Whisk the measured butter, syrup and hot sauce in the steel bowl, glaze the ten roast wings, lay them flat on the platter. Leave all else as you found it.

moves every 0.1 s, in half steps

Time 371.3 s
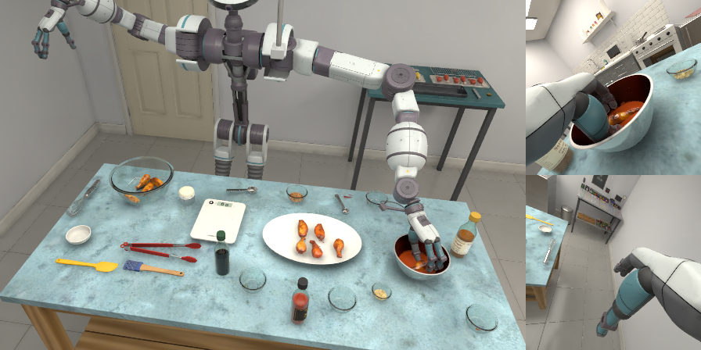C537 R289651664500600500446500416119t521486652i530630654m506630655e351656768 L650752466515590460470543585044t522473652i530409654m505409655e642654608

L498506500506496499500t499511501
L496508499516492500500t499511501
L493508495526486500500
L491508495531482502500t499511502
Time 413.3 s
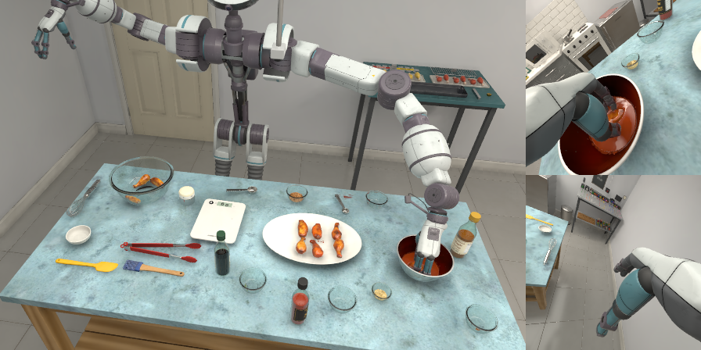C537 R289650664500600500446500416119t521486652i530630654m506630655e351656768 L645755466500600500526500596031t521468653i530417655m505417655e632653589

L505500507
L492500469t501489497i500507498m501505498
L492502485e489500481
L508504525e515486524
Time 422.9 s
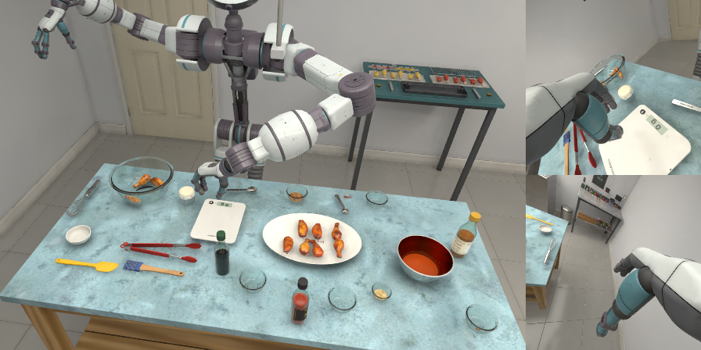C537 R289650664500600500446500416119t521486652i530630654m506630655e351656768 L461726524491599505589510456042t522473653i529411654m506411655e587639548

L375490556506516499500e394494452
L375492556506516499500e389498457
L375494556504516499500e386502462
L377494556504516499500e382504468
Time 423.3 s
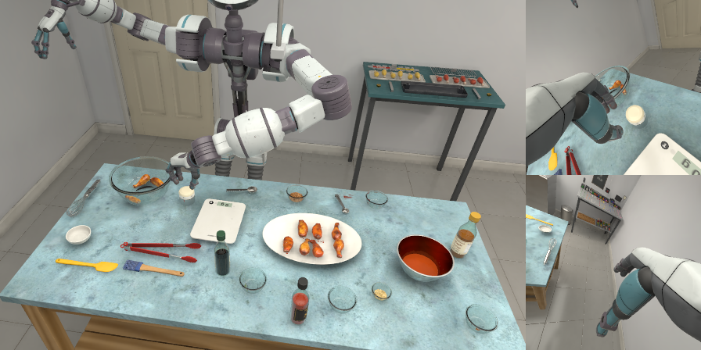C537 R289650664500600500446500416119t521486652i530630654m506630655e351656768 L435724536493599509584511447042t522473653i529411654m506411655e565637539

L377498556504516499500e377508473
L375496556504516499500e374510479
L375496556504516499500e371512486
L375498556504516499500e368514492
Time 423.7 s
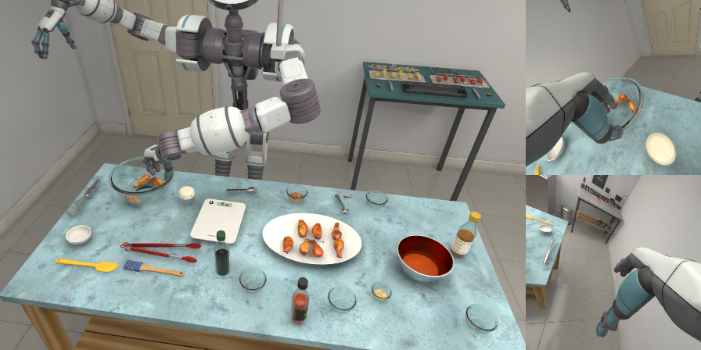C537 R290650664500600500446500416119t521486652i530630654m506630655e351656768 L410724547496599513577511438042t522473653i529411654m506411655e539639534

L374498554504516499500e371530500
L376496554504514499500e376546507
L380498553504514499500e377544515
L396498547502512500500e389526518
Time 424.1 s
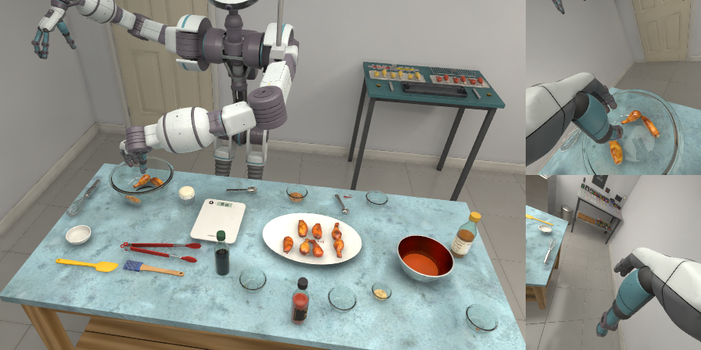C537 R289650664500600500446500416119t521486652i530630654m506630655e351656768 L386723558499599517570513430042t522473653i529411654m506411655e513646535

L418498538502510500500e410514519
L449498523500506500500
L477498509
hold
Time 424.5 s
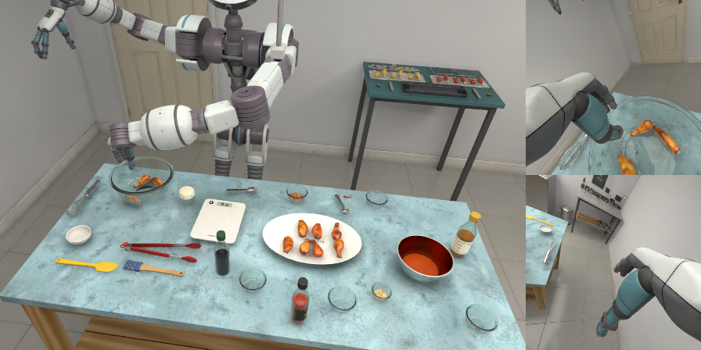C537 R289651664500600500446500416119t521486652i530630654m506630655e351656768 L376723562500599517568512428042t522473653i529411654m506411655e499648538

hold
hold
hold
hold
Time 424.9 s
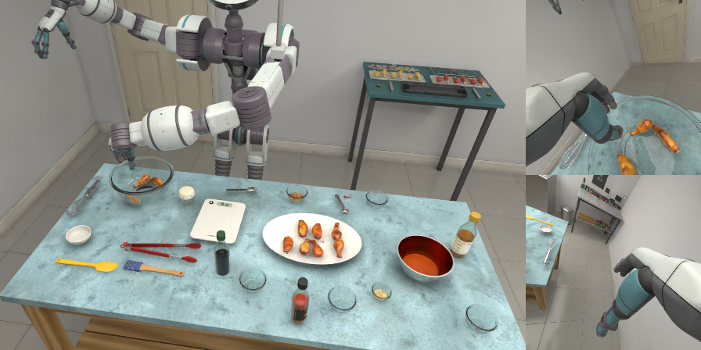C537 R290650664500600500446500416119t521486652i530630654m506630655e351656768 L377723562500599517568513428042t522473653i529411654m506411655e500648538

L520516511499498504500t500503500i500496500m500496500
L541534520497496508500t500506500i500494500m500494500
L560550528496496513500
L558554528496496513500m500497500e571522488
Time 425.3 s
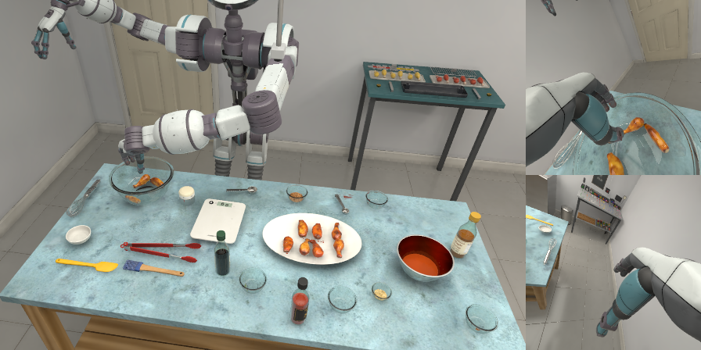C537 R289650664500600500446500416119t521486652i530630654m506630655e351656768 L384730566493599514569515429052t521478653i530406654m506406655e509651536

L540562523e544528494
L515564518501498504500e514534500
L498560512
L493546507
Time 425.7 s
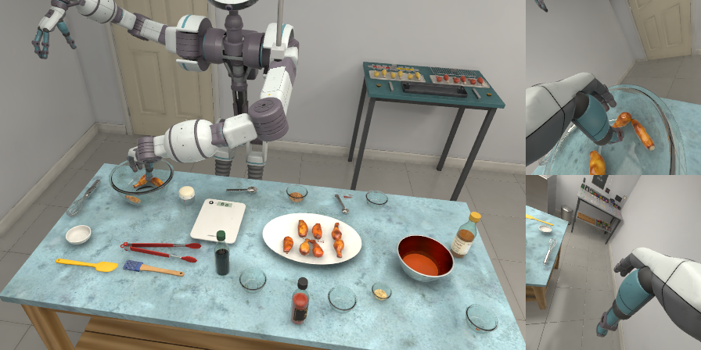C537 R289650664500600500446500416119t521486652i530630654m506630655e351656768 L387742569490599514569517430054t522479653i530405654m506405655e514657536

L495540505
L501538504498502500500
L504530499496504499500
L506524499493508495500e482494502
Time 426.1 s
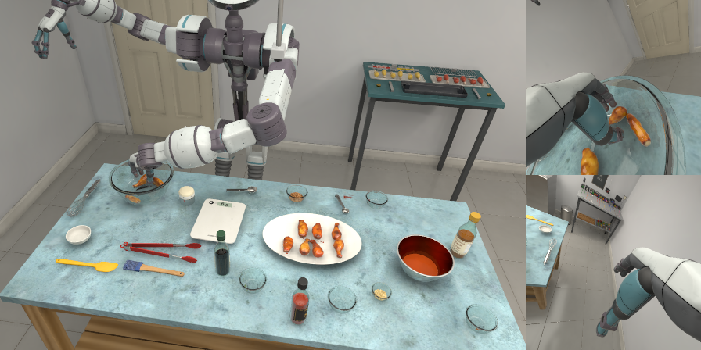C537 R290650664500600500446500416119t521486652i530630654m506630655e351656768 L387749569491599513568515428054t522479653i530405654m506405655e513663537

L505518495493508493500e480486501
L507516495493508493500e484490502
L507516495e492498501
L505510495498504498500
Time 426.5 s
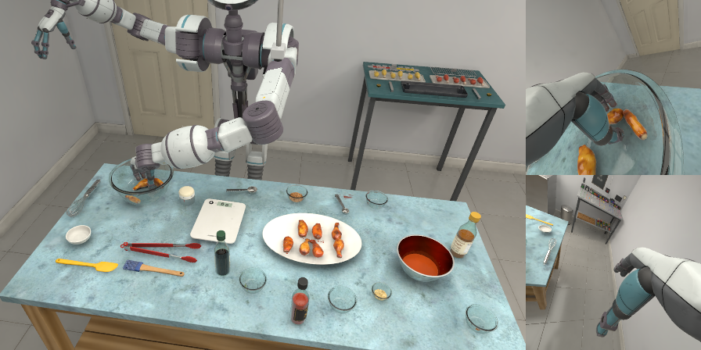C537 R289651664500600500446500416119t521486652i530630654m506630655e351656768 L389752568495599509565510425054t522479653i530405654m506405655e510661537

hold
L502502500
hold
hold
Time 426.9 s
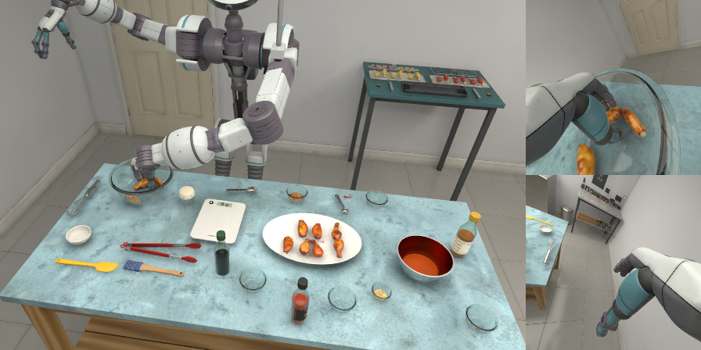C537 R290650664500600500446500416119t521486652i530630654m506630655e351656768 L389753568495599509565510424054t522479653i530405654m506405655e510662537

hold
L502504498498500498500
L505508495497502496500
L509510493495506497500
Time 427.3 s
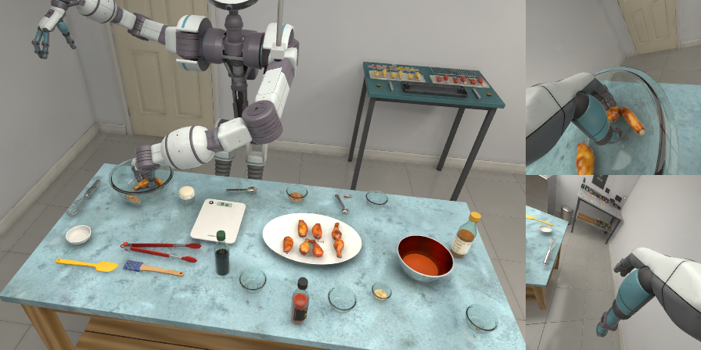C537 R290650664500600500446500416119t521486652i530630654m506630655e351656768 L390754567497600508564508424054t522479653i530405654m506405655e509661537

L513510490495506497500
hold
hold
hold
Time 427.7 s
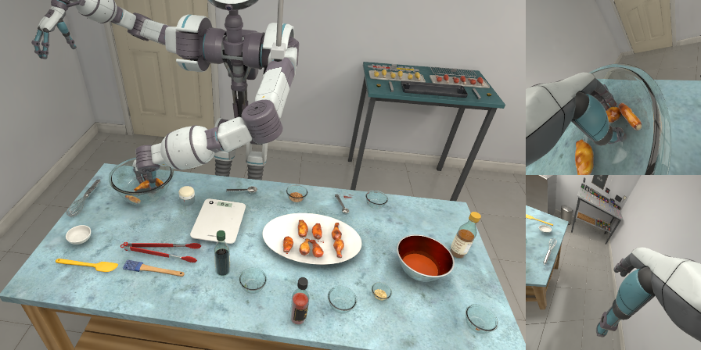C537 R290650664500600500446500416119t521486652i530630654m506630655e351656768 L391754566498600506562506422053t521478653i530405654m506405655e509661537

Lt500498500i500501500m500502500
Lt500495500i500505500m500505500
Lm500501500
Li500505500m500499500
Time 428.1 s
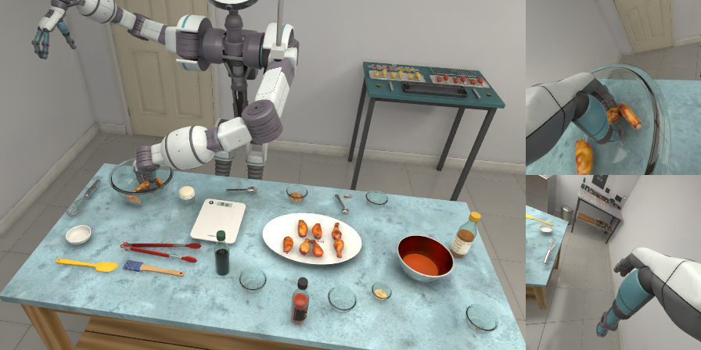C537 R290650664500600500446500416119t521486652i530630654m506630655e351656768 L391754566498600506562506422046t522475653i529410654m506407655e509661537

Lt500496500i500504500
Li500505500
Lt500496500i500505500
Lt500496500i500505500
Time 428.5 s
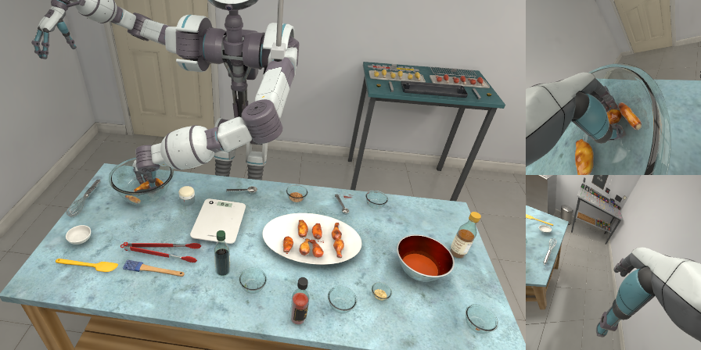C537 R290650664500600500446500416119t521486652i530630654m506630655e351656768 L391754566498600506562506422041t522472653i529415654m506405655e509660537

Li500505500
Lt500496500i500505500
Lt500496500i501500500
Lt500498500i500501500m500501500
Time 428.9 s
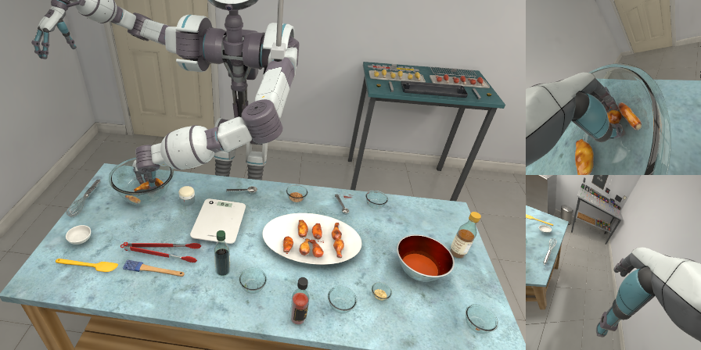C537 R290650664500600500446500416119t521486652i530630654m506630655e351656768 L391754566498600506562506422038t522470653i530417655m506405655e509660537

Lt500495499i500503499m500503499
Lt500493498i500507498m500504499
Lt500492498
L500500500i500507499m500503500
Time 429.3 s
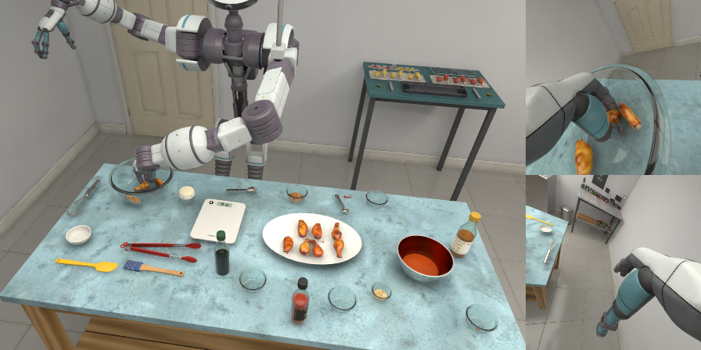C537 R290650664500600500446500416119t521486652i530630654m506630655e351656768 L391755566498600506562506422034t521468653i530419654m506409654e509661537

L500496500t501493499
L500490500i499507498
L500482500t501492499i499508498m500501500
L500464498m500501500e501472496
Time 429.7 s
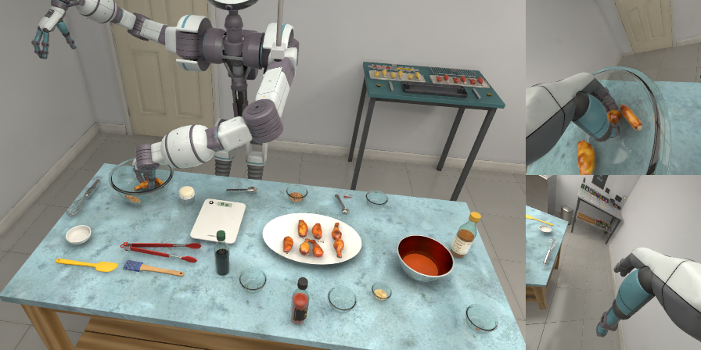C537 R289650664500600500446500416119t521486652i530630654m506630655e351656768 L391752566498600506562506422032t521467653i530419655m506411654e509660537

L500444498e503458495
L499420496498502500500e507442495
L500406498498502498500e507436495
L490398497496500499500e498432498
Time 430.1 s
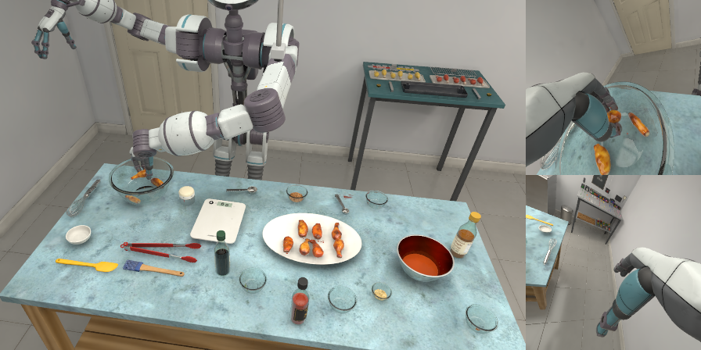C537 R290650664500600500446500416119t521486652i530630654m506630655e351656768 L391736566499600505562505422032t521467653i529419655m506411654e511649536

L473402498496500499500e484436502
L459422498496500499500e467450507
L455452498e459472508
L467478499e471488506
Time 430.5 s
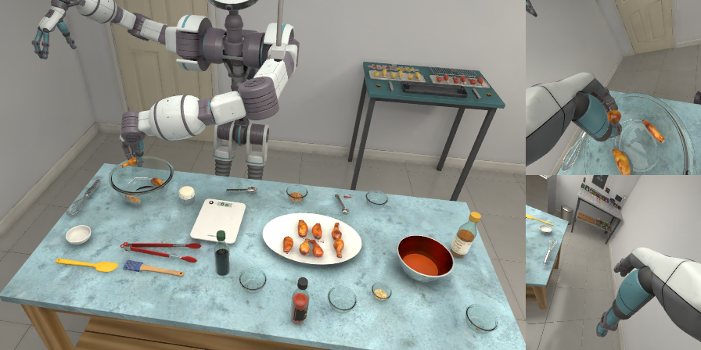C537 R289651664500600500446500416119t521486652i530630654m506630655e351656768 L384722565499600503562502422032t521467653i529419655m506411654e506639537

L486490498e488494504
Le498500500
hold
L502500500498500500500
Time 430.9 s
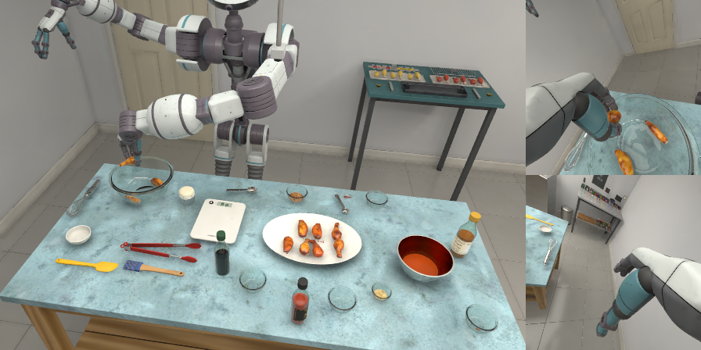C537 R290650664500600500446500416119t521486652i530630654m506630655e351656768 L383721565499600502562502422032t521467653i529419655m506411654e504638537

L500500500
hold
L515502494500496500500t502492499i500509498
L544500480502488500500
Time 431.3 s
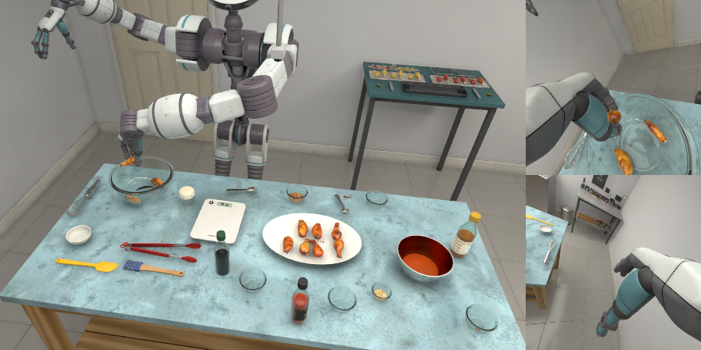C537 R289651664500600500446500416119t521486652i530630654m506630655e351656768 L385722564499600501563501423032t521467653i530419655m506411654e505638537

L577500461502480500500e587484486
L604500449502472500500e613474486
L617500443502468498500e628468492
L621502445502468498500e633472498
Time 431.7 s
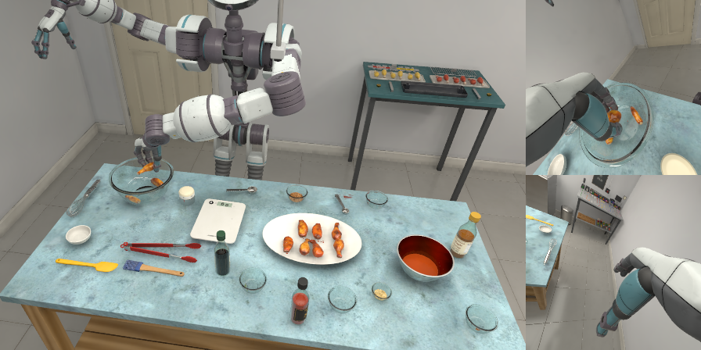C537 R290650664500600500446500416119t521486652i530630654m506630655e351656768 L405722554500600503577502437032t522467653i530419655m506411654e526633534

L619500443502468498500e632472506
L619500443502468498500e631474514
L621500443502466498500e626474521
L621502443502468498500e623476527
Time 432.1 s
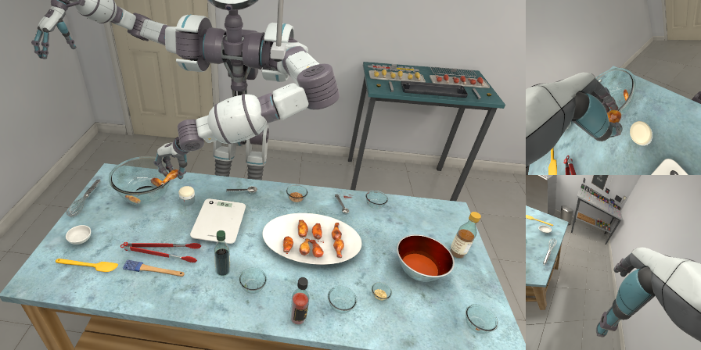C537 R289650664500600500446500416119t521486652i530630654m506630655e351656768 L430722543499600503590502456032t522467653i530419655m506411654e552628537

L621504443502468498500e618482532
L619500441502468498500e614482538
L621502443501468496500e611484543
L620502445502468498500e607488546
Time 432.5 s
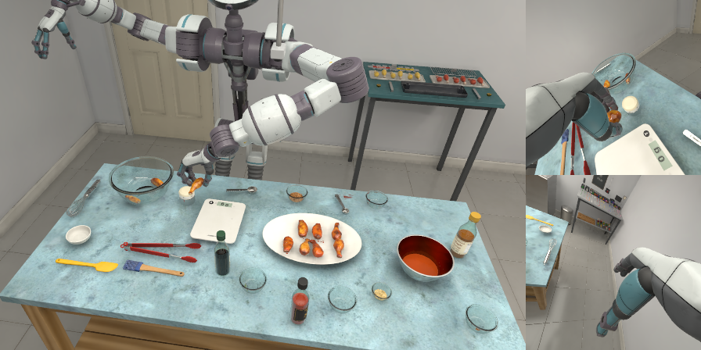C537 R290650664500600500446500416119t521486652i530630654m506630655e351656768 L454722531500600504597501477032t522467653i530419655m506411654e576625544

L620500445502466498500e604490550
L621500445502466498500e599494555
L622498447500468498500e602512562
L624502450500468498500e602524566
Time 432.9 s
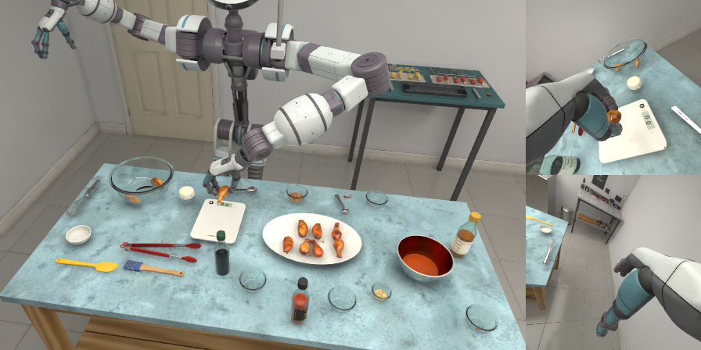C537 R289650664500600500446500416119t521486652i530630654m506630655e351656768 L479722520499600505600501500032t522467653i530419655m506411654e598625556

L625504452502468498500e596530567
L625502452502468498500e593536572
L625498454502468498500e585530575
L627502458502466498500e575522574
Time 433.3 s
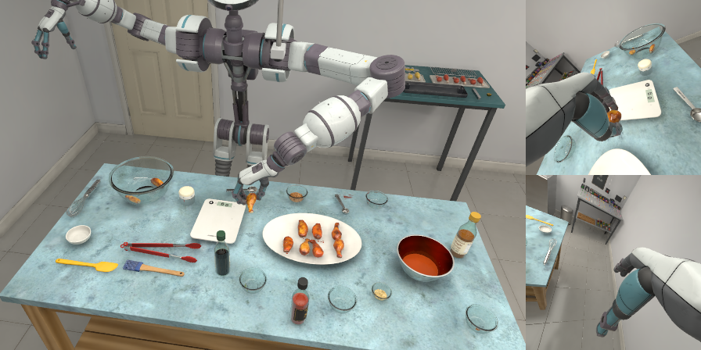C537 R290650664500600500446500416119t521486652i530630654m506630655e351656768 L504723511498600507597501523032t522467653i530419655m506411654e617632570

L625502458502466498500e567514573
L625500458500468498500e563528574
L626502460500468498500
L628504460502468498500
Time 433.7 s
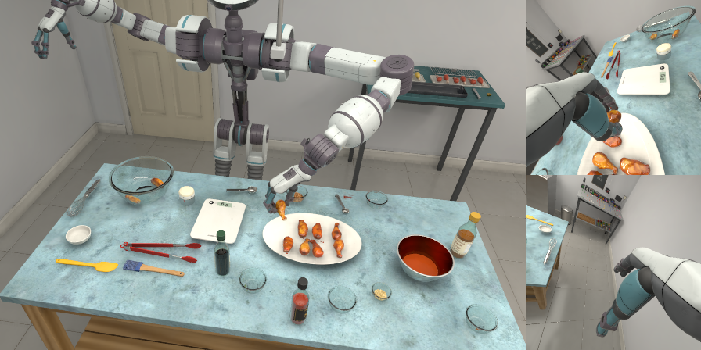C537 R289651664500600500446500416119t521486652i530630654m506630655e351656768 L530723503497600507589500545032t522467653i530419655m506411654e630637585

L627500458502468500500
L628500460502468500500
L628502460502466500500e530510552
L626500460500466498500e525506547
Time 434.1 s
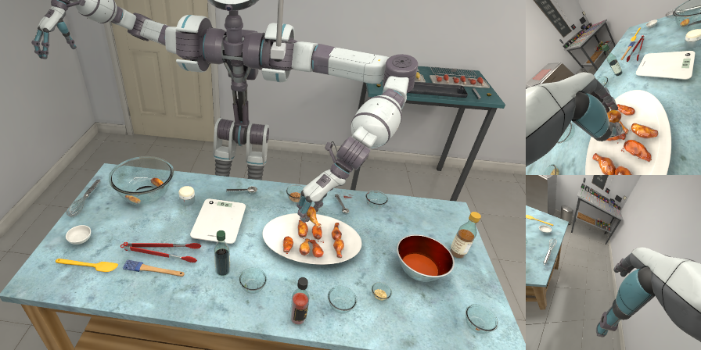C537 R290650664500600500446500416119t521486652i530630654m506630655e351656768 L556723495494600508577500564032t522467653i530419655m506411654e637641597

L628502460500468498500e520506540
L628508460502468498500
L627508458502468500500
L626508460502466500500
